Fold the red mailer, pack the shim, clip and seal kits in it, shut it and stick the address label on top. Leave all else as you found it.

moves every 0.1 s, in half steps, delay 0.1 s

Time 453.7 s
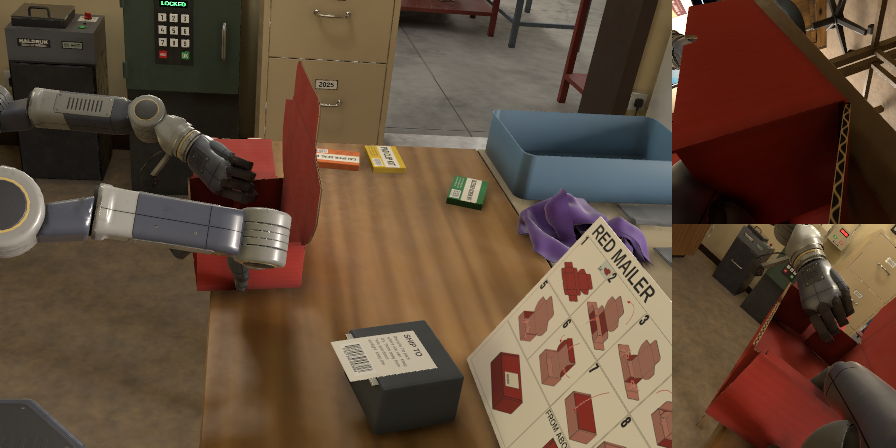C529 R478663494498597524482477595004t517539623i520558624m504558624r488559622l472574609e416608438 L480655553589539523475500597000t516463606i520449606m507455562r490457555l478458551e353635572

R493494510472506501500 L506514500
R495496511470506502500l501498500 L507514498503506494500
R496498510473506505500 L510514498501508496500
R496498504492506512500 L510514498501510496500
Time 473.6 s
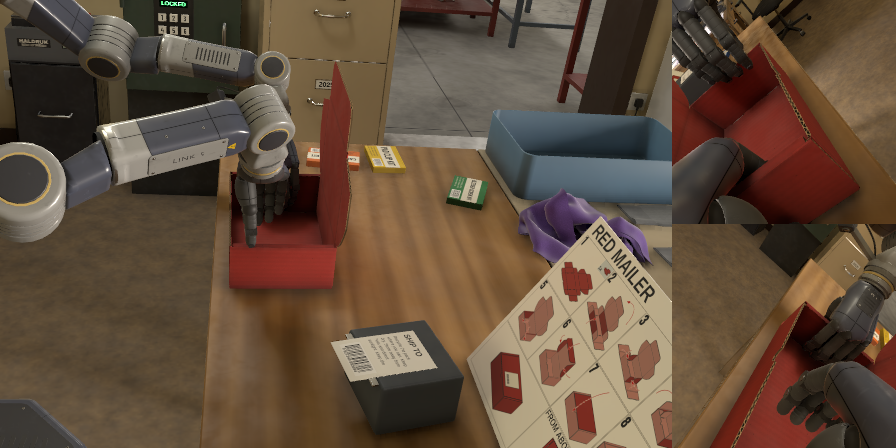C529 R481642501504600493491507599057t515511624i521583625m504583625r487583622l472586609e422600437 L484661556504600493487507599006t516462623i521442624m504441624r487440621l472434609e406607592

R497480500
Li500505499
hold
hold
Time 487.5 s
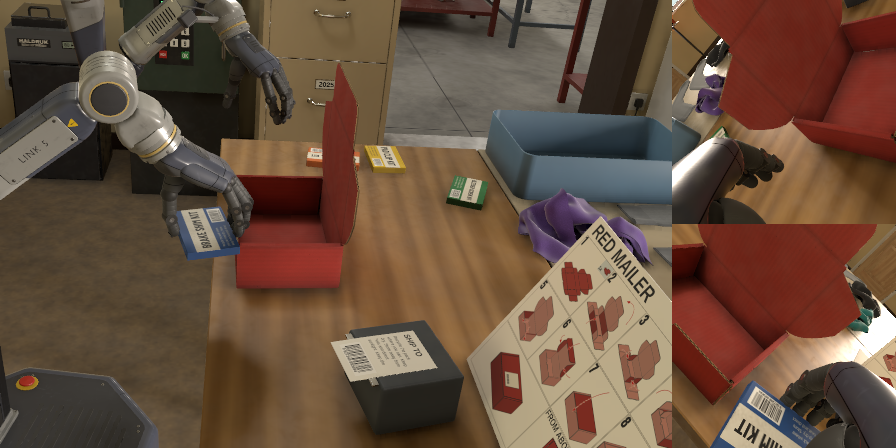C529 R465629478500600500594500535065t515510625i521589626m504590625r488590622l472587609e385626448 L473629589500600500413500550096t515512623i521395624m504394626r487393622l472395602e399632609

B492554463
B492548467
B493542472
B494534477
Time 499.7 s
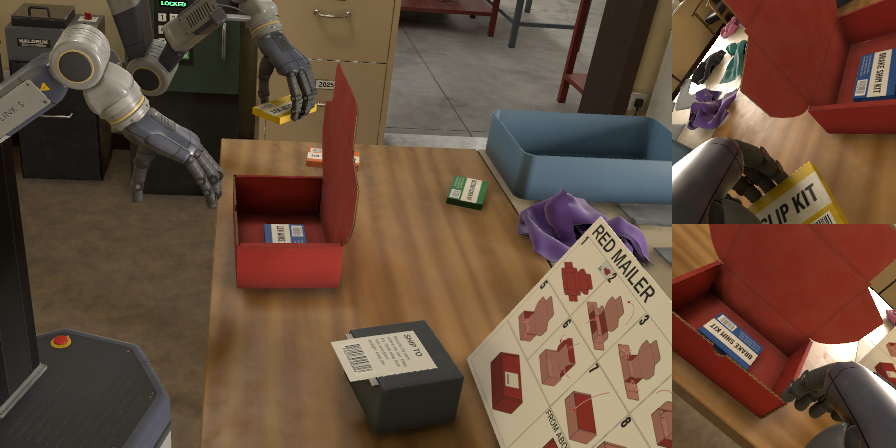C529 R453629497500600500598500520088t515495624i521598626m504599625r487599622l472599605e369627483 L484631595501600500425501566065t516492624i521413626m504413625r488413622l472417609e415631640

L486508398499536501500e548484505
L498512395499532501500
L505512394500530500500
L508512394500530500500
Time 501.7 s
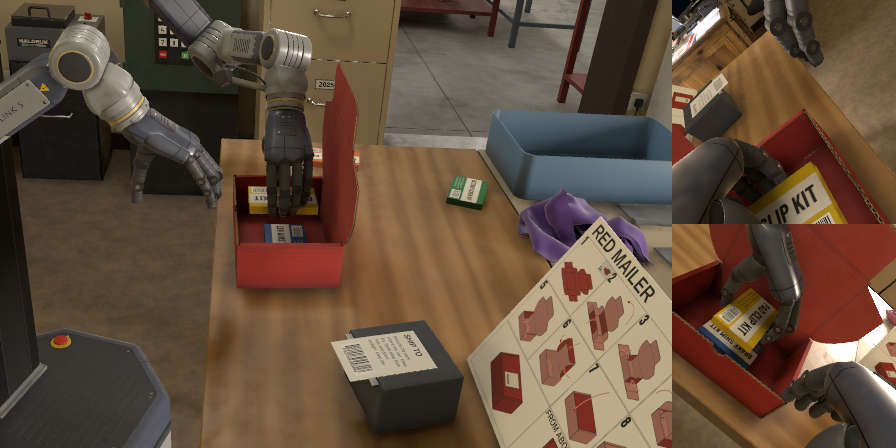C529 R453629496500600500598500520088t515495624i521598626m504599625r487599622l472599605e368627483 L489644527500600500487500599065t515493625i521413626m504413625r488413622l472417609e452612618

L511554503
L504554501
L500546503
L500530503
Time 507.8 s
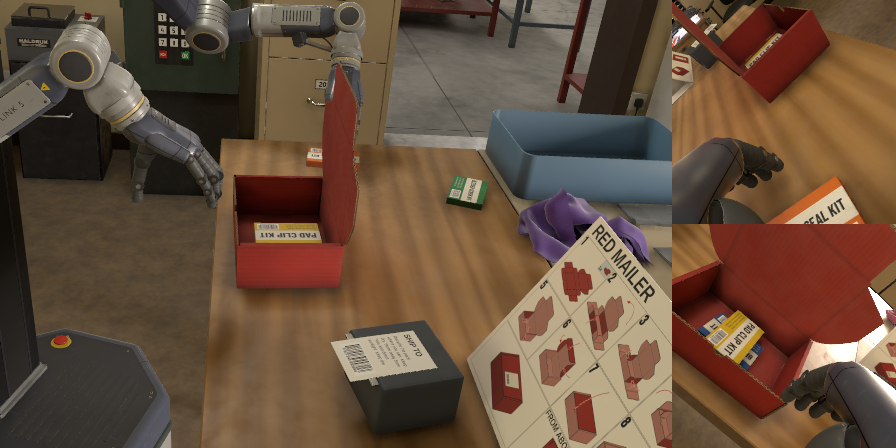C529 R453629497500600500598500520088t515495624i521598626m504599625r487599622l472599605e368627483 L512651619500600500503500600096t515512623i521394624m504394625r487393621l472396602e442610655

hold
hold
L500526500t500492501i500512501m500509500r500509500l500506503
L500552497500498500500t500488501i500516501m500512500r500513500l500509505
L500554497t500488501i500514501m500512500r500512500
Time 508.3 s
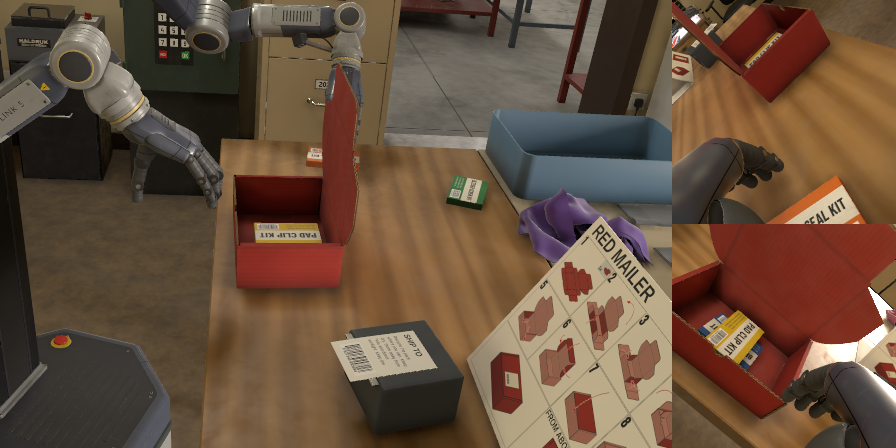C529 R453629497500600500598500520088t515495624i521598626m504599625r487599622l472599605e368626483 L512653619500600500503500600096t515511623i521397625m504396625r487396621l472397603e442610654

L499542499500498500500t500487500i500512500m500512500r500512500l501506503
L497526500t500487500i500505500m500512500r500512500l501509503
L497514500t500495500i500504500m500510500r500505500l501510502
Lt500501500i500499500m500505500
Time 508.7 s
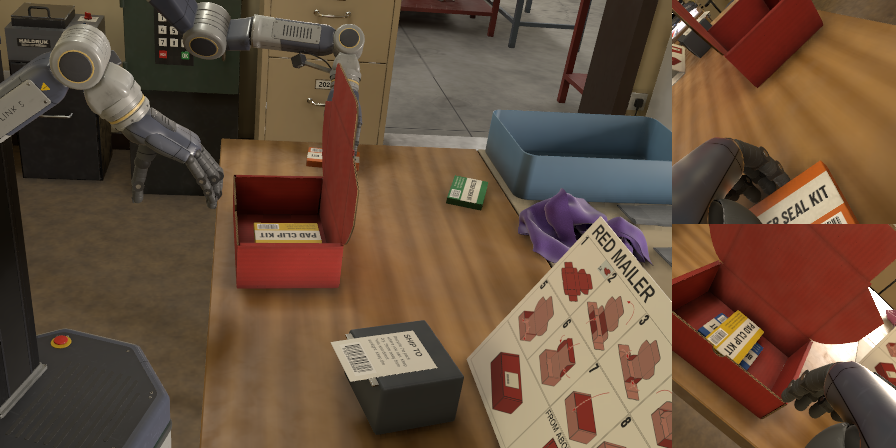C529 R453629497500600500598500520088t515495624i521598626m504599625r487599622l472599605e368626483 L512663619500600500502500600067t515495624i521414625m504412625r487413621l473407608e441612652

Lt500491500i500504500m500501500r500501500l500505500
Lt501481500i500508500m500502500r500502500
Lt501474498i499512499m500504499r500503500
hold
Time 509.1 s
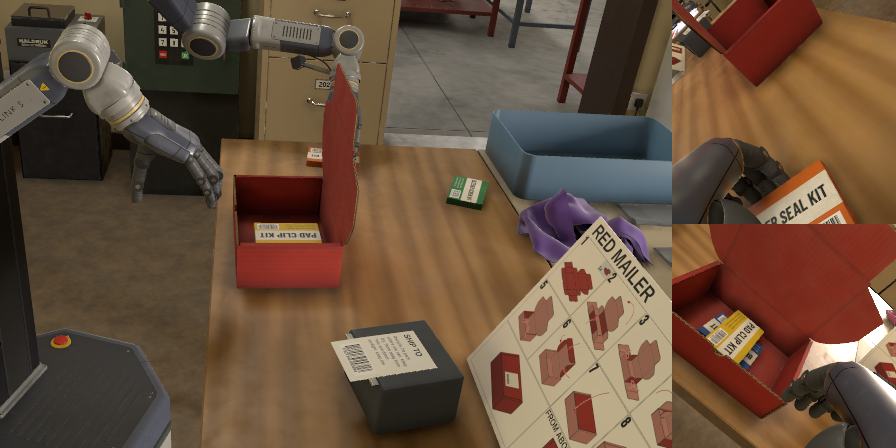C529 R453629497500600500598500520088t515495624i521598626m504599625r487599622l472599605e368626483 L512663619500600500502500600066t515495624i521414625m504414625r487413621l473416609e441612652

Lm500507499
Li500512500r501504500
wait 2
L497496500
L496472499
L494444497500496500500
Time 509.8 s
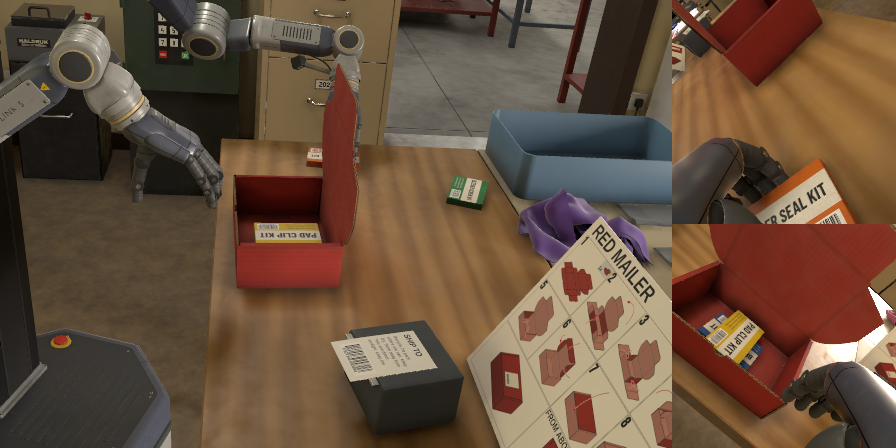C529 R453629497500600500598500520088t515495624i521598626m504599625r487599622l472599605e368627483 L512663619500600500502500600065t515494624i521414626m504413625r488413621l473417609e441612652

L480434492501484499500
L461442485500474500500e456524514
L454454481500468500500e448532508
L456462480500466500500
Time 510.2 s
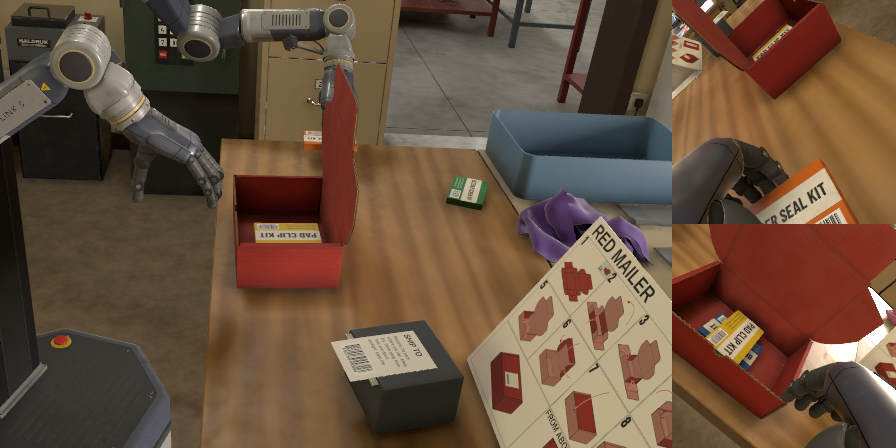C529 R453629497500600500598500520088t515495624i521598626m504599625r487599622l472599605e368626483 L508651617500600500491500600065t515494624i521414626m504413625r488413621l473417609e436615655

L456466480500466500500
L456468480499466501500
L456468480499466501500
L456466480500466500500
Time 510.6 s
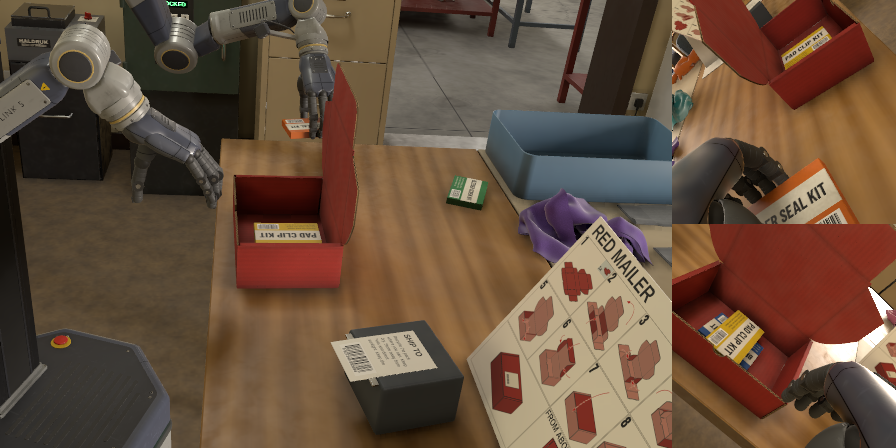C529 R453629497500600500598500520088t515495624i521598626m504599625r487599622l472599605e368627483 L499644612500600500465500594065t515494624i521414626m504413625r488413621l473417609e424623653

L454466481500466500500
L454468481500466500500
L456468480500468500500
L456468480500468503500
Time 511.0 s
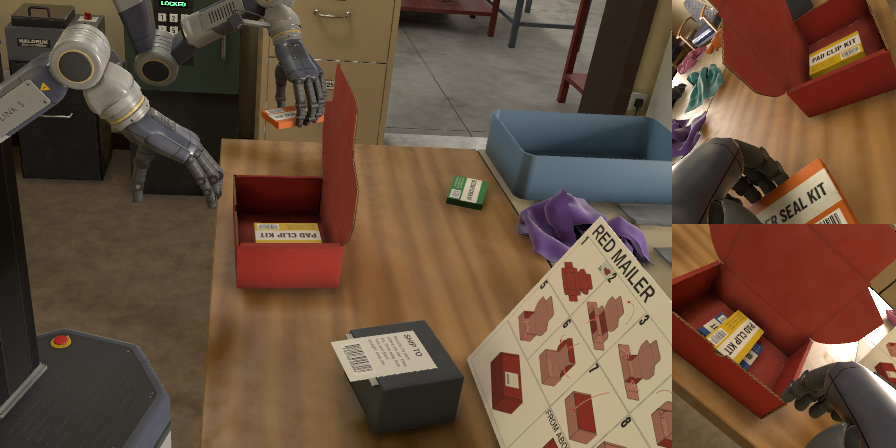C529 R453629497500600500598500520088t515495624i521598626m504599625r487599622l472599605e368627483 L489637608501600500442501582065t515494624i521414626m504413625r488413621l473417609e415628647

L456466480500466503500
L457468481500468500500
L471480489500480500500
hold
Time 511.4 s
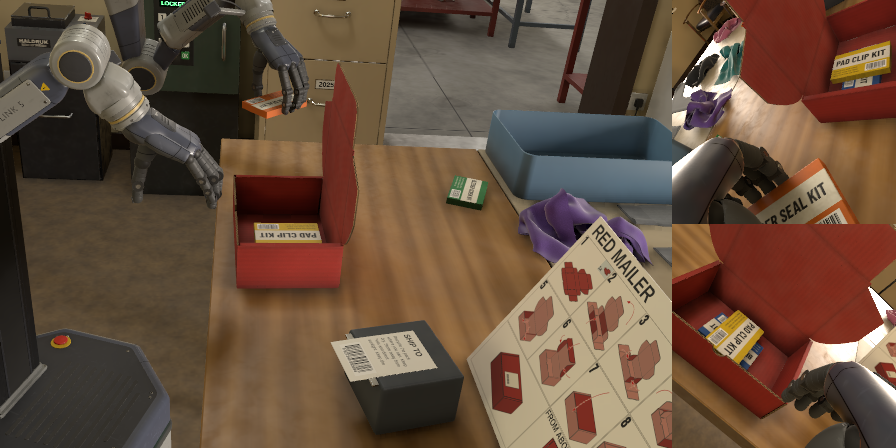C529 R453629497500600500598500520088t515495624i521598626m504599625r487599622l472599605e369627483 L480629604500600500424500565065t515494624i521414626m504413625r488413621l473417609e410632641

Lt499477498i500513499r500504500
hold
hold
hold
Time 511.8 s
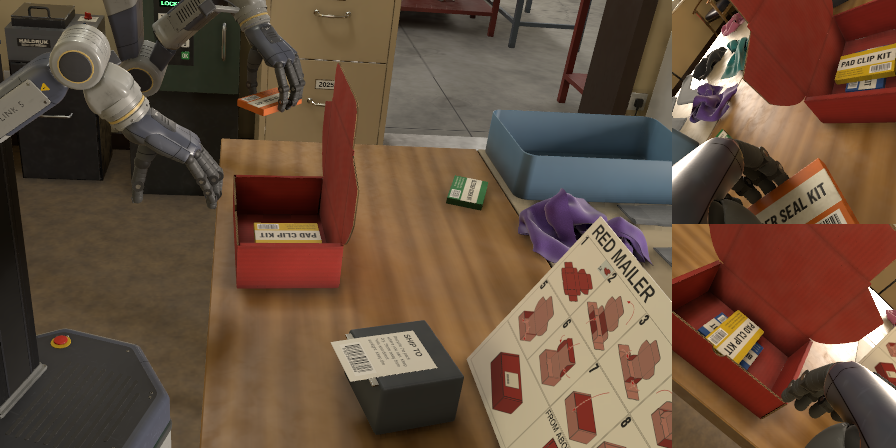C529 R453629497500600500598500520088t515495624i521598626m504599625r487599622l472599605e369627483 L479629603500600500422500562065t515494624i521414626m504414625r487413621l473417609e410632640

L497500500
hold
L499500501
L499500501
hold
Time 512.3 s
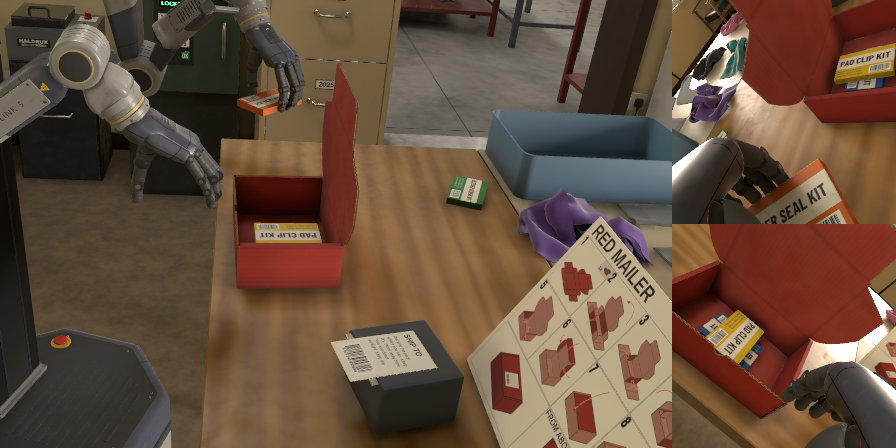C529 R453629497500600500598500520088t515495624i521598626m504599625r487599622l472599605e368627483 L479629603500600500422500562065t515494624i521414625m504414625r487413621l473417609e410632640

hold
B500497502
B498489509
B497477519
B496464529
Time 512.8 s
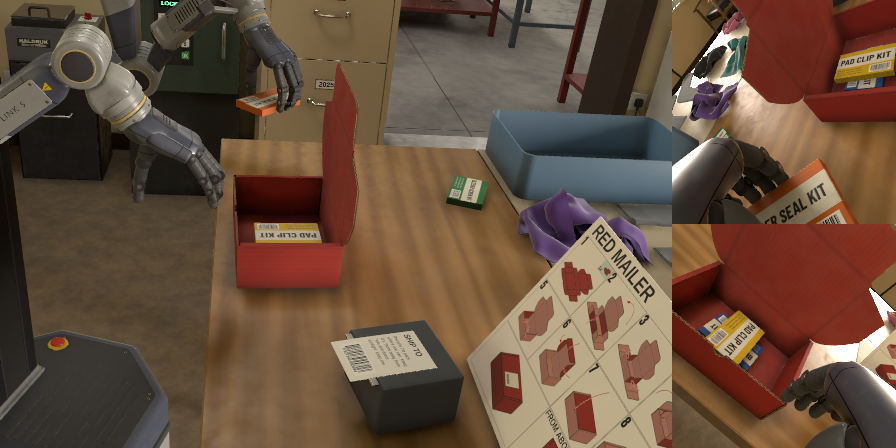C529 R453629496500600500598500522088t515495624i521598626m504599625r487599622l472599605e369627481 L478629604500600499421500561065t515494624i521414625m504414625r487413621l473417609e408632639

B495454536
B494447542
B494442547
B494438550
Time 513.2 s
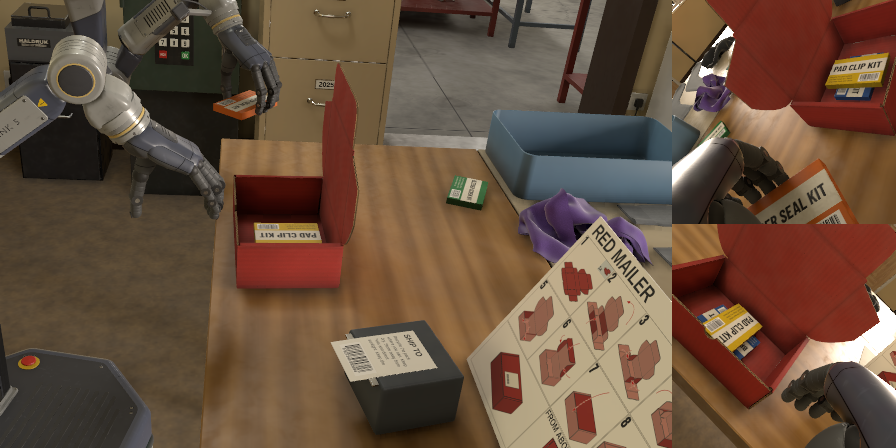C529 R455629486500600500595500533088t515495624i521598626m504599625r487599622l472599605e372627464 L466629595500600500414500552065t515494624i521414625m504414625r487413621l473417609e395632625

B494438550
B494441547
B494446543
B495453538
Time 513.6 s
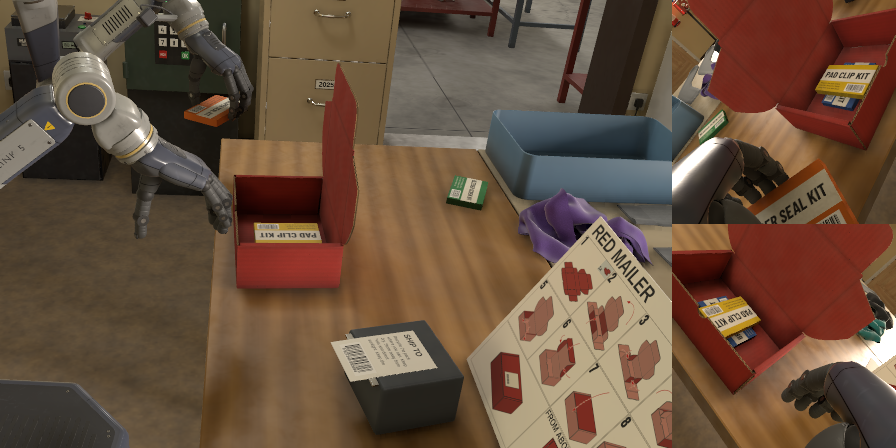C529 R459629474500600500589500546088t515495624i521598626m504599625r487599622l472599605e381626441 L454629584500600500408500538065t515494624i521414625m504414625r487413621l473417609e379632603

B496463531
B497474521
B498486511
hold
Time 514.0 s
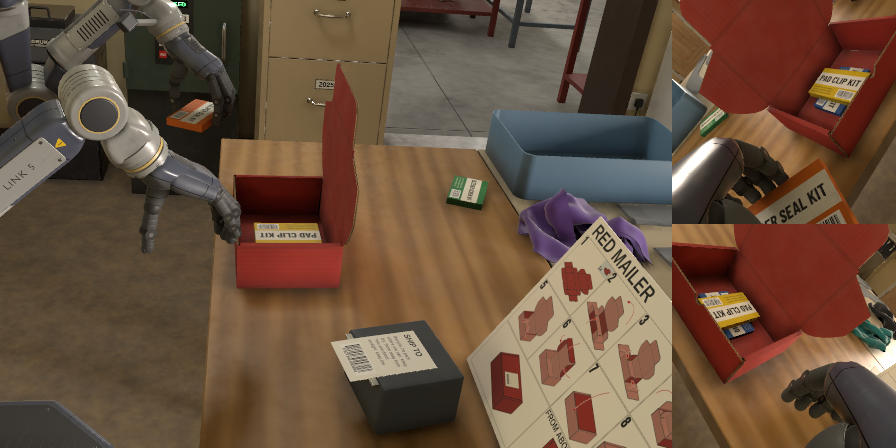C529 R462629468500600500585500553088t515495624i521598626m504599625r487599622l472599605e388626427 L448629577500600500405500530065t515494624i521414625m504414625r487413621l473417609e371632588

hold
hold
hold
hold
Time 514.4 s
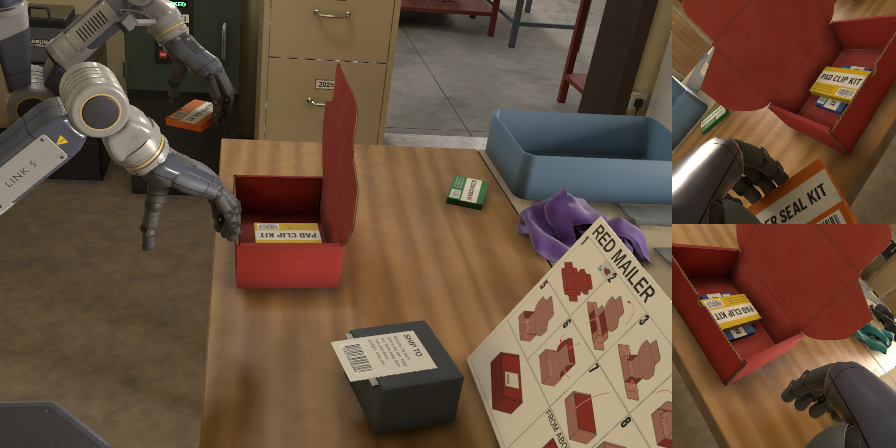C529 R462629469500600500584500554088t515495624i521598626m504599625r487599622l472599605e388627426 L448629578500600500405500530065t515494624i521414625m504414625r487413621l473417609e370632587

Lt501477498m500506500
hold
hold
L523506467500492500500
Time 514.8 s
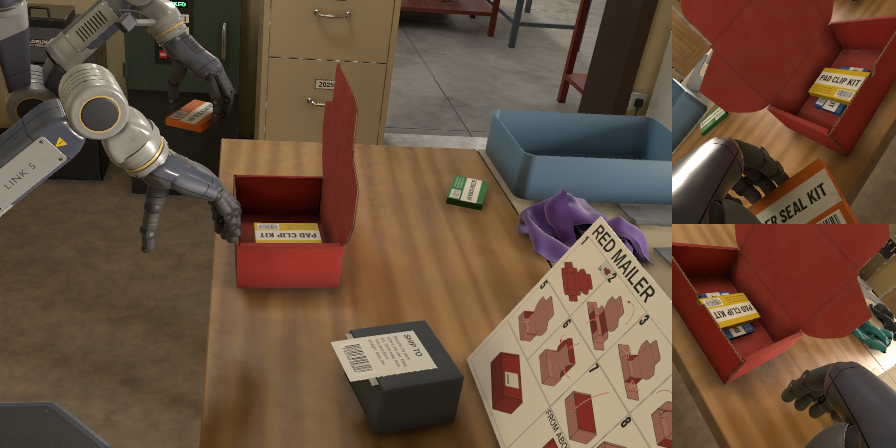C529 R462629469500600500584500554088t515495624i521598626m504599625r487599622l472599605e388627426 L448629578500600500405500530065t515494624i521414625m504414625r487413621l473417609e370632587

L549512431500484500500
L559514415500480500500
L560512417501480499500
L560512417500480497500
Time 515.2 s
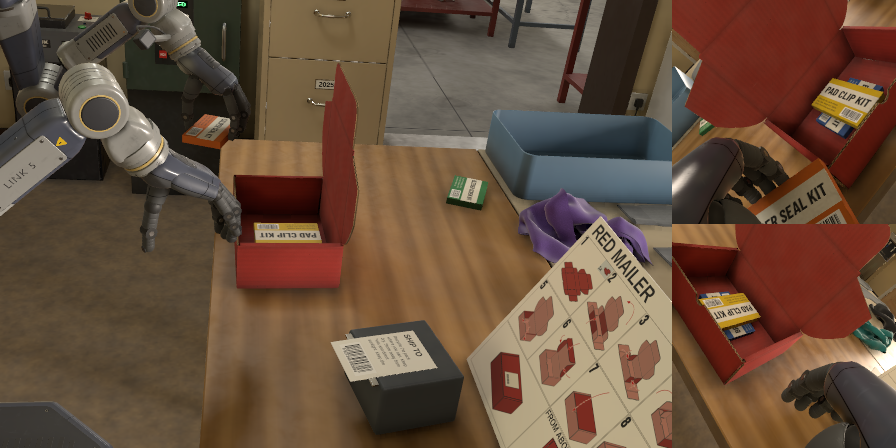C529 R462629469500600500584500554088t515495624i521598626m504599625r487599622l472599605e388627426 L458632564499600500402499519065t515494624i521414625m504414625r487413621l473417609e376631588

L559514418500480497500
L559514418499480499500
L559512418499480499500e582470490
L559514418500480497500e583468480
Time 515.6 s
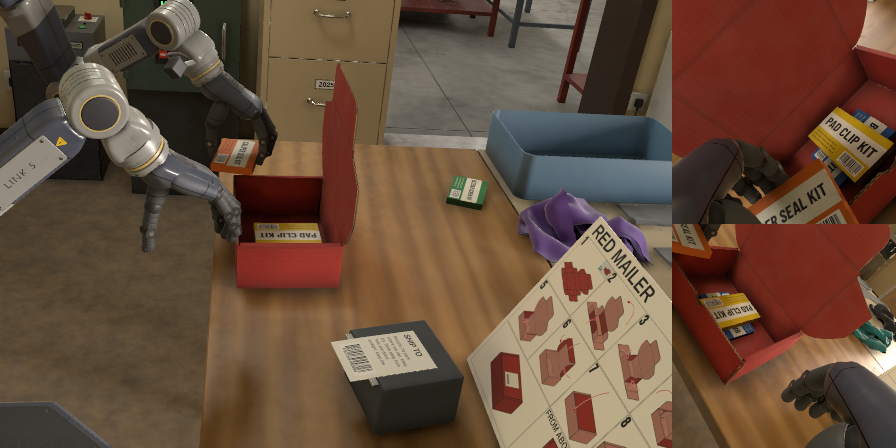C529 R462629469500600500584500554088t515495624i521598626m504599625r487599622l472599605e388627426 L472635547499600500400499504065t515494624i521414625m504414625r487413621l473417609e392627589

L559514418501480499500e580468466
L558512417500480497500e575464453
L555510422500482497500
L533506451499488499500
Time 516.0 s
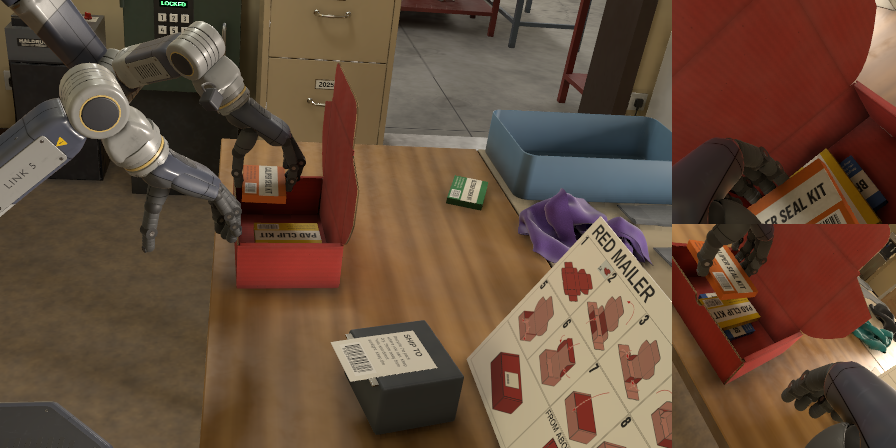C529 R462629469500600500584500554088t515495624i521598626m504599625r487599622l472599605e388627426 L485638529500600501401500489065t515494624i521414625m504414625r487413621l473417609e409619582

hold
L499498501
hold
hold
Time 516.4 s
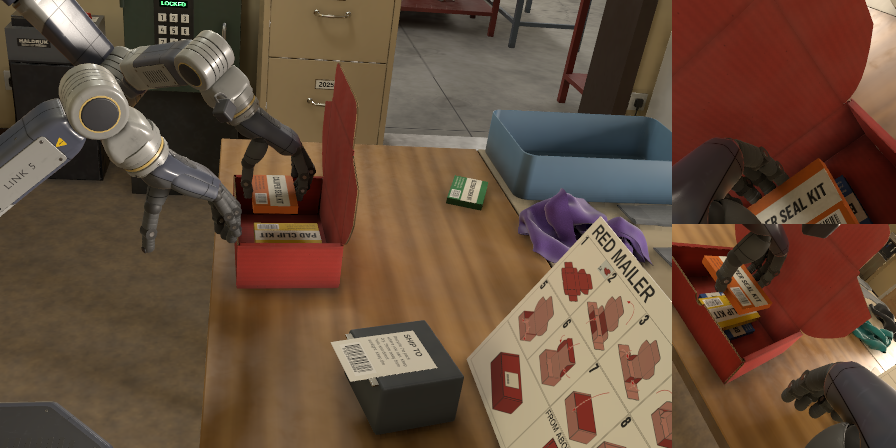C529 R462629469500600500584500554088t515495624i521598626m504599625r487599622l472599605e388627426 L488639525500600500401500485065t515494624i521414625m504414625r487413621l473417609e414616577

hold
hold
L500500503
hold
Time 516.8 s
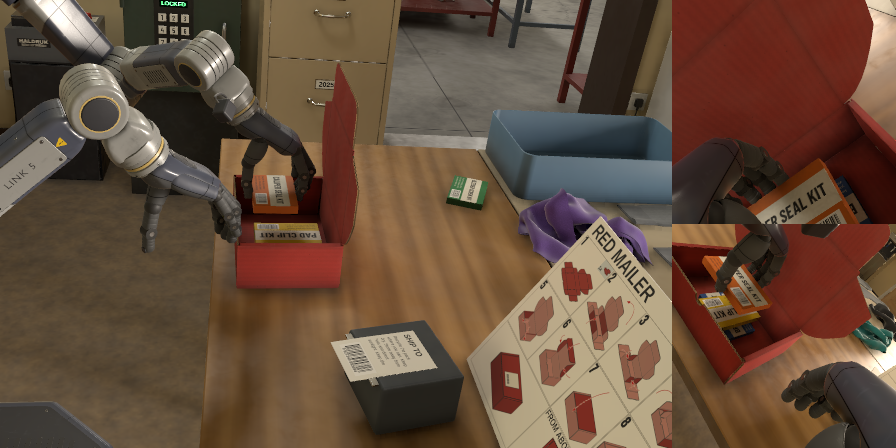C529 R462629469500600500584500554088t515495624i521598626m504599625r487599622l472599605e388626426 L488639525500600500401500486065t515494624i521414625m504414625r487413621l473417609e414616577

hold
hold
Rt500509500i500493500m500492500r501492500l500497501 L511524503
Rt500512500i500489500m500488500r501488500l500494503 L524548504
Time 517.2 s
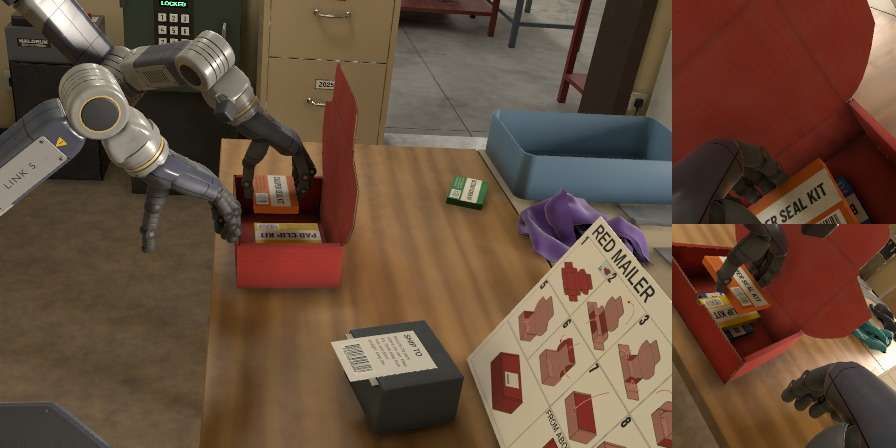C529 R462629469500600500584500554088t515495624i521598626m504599625r487599622l472599605e388626426 L489640525500600500401500486065t515494624i521414625m504414625r487413621l473417609e414616577

Rt500511500i500490500m500488500r500488500 L521560504
Rt500511500i500490500m500488500r500488500l501489503 L513560501
Rt500511500i500489500m500488500r500488500l501490502 L504548501
Rt500510500i500489500m500488500r500488500l500488501 L499532501
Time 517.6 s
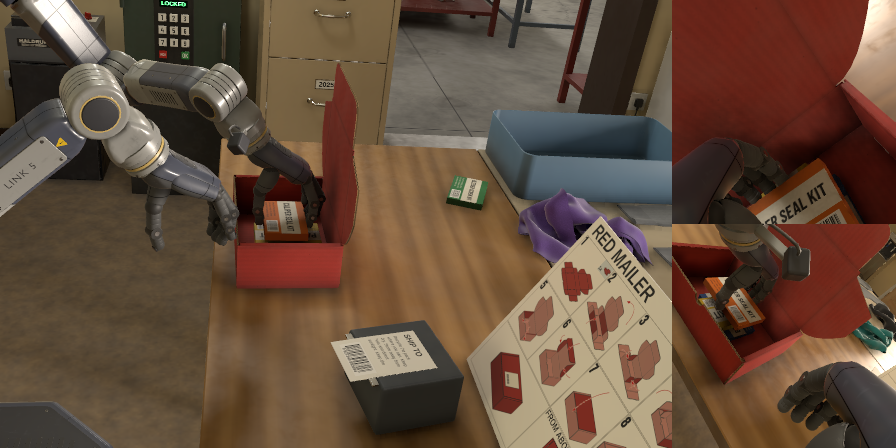C529 R462629469500600500584500554058t515510625i521584626m504583625r488583622l473588609e388626426 L493653525499600500401499486065t515494624i521414625m504414625r487413621l473417609e412618576

Rt500509500i500488500m500488500r500488500l500489500 L499520501
Rt500509500i500487500m500488500r500488500l500489500 L499514501
Rt500509500i500486500m500488500r500488500l500489500
Rt500510500i500493500m500495500r500494500l500489500
